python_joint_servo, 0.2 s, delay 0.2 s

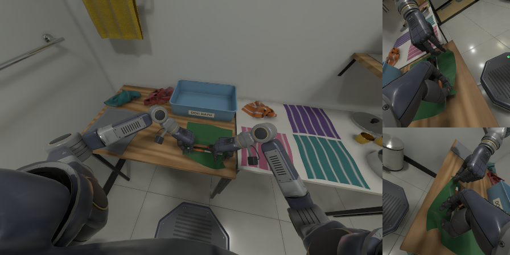R joints 47 34 -68 102 66 -91 -44, 384 -75 54, -9 0 -100, 11 99 -1, 16, tips 12 31 121, 27 63 128, 4 61 125, -10 41 66, -21 40 60. L joints 52 63 -94 96 94 -67 -44, 395 89 51, -15 -1 -99, -8 100 0, 0, tips 15 -44 122, 17 -53 124, 7 -45 63, -10 -43 56, -22 -42 51. Torso joints 504. Base. Head 10 52. Camera 107 13 618, 61 11 -79, 17 -98 0
right.servo_j([0.820, 0.601, -1.189, 1.777, 1.146, -1.587, -0.770])
right.gripper.move(0.016)
right.move_thumb(0.012, 0.031, 0.121)
right.move_index(0.027, 0.063, 0.128)
right.move_middle(0.004, 0.061, 0.125)
right.move_ring(-0.010, 0.041, 0.066)
right.move_little(-0.021, 0.040, 0.060)
left.servo_j([0.900, 1.102, -1.639, 1.675, 1.643, -1.161, -0.765])
left.gripper.move(0.000)
left.move_thumb(0.015, -0.044, 0.122)
left.move_index(0.017, -0.053, 0.124)
left.move_middle(0.007, -0.045, 0.063)
left.move_ring(-0.010, -0.043, 0.056)
left.move_little(-0.022, -0.042, 0.051)
torso.move(0.504)
base.move(0.000, 0.000, 0.000)
head.move(0.176, 0.906)

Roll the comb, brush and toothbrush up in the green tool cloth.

right.servo_j([0.863, 0.567, -1.224, 1.799, 1.131, -1.586, -0.856])
right.gripper.move(0.028)
right.move_thumb(0.014, 0.026, 0.123)
right.move_index(0.024, 0.068, 0.126)
right.move_middle(0.005, 0.068, 0.125)
left.move_thumb(0.020, -0.072, 0.106)
left.move_index(0.023, -0.025, 0.107)
left.move_ring(-0.011, -0.043, 0.056)
left.move_little(-0.021, -0.041, 0.051)
head.move(0.178, 0.904)
